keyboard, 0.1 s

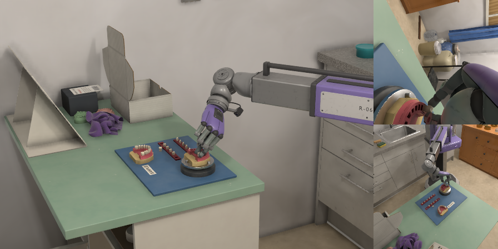R 20 733 1639, -60 78 -15, 22 -1 -97, 0, tips 15 38 123, 20 59 122, 6 37 87, -9 31 78, -19 32 71. Base. Camera 812, -1 37 93, 100 2 0

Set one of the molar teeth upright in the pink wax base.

> f1
